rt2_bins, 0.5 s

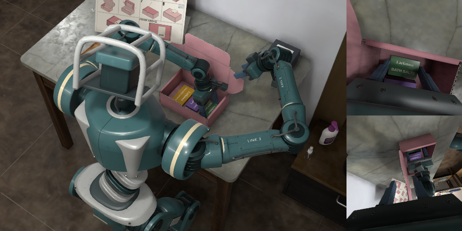R 511 -157 238, 2 63 -77, -100 5 1, 44. L 440 -73 28, -2 -25 -97, -100 5 0, 74. Base. Camera -570 -594 1569, 48 33 -82, 55 -83 -1

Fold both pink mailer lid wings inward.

0 128 128 128 128 128 128 154 128 129 128 128 129 128 58 128 128 128
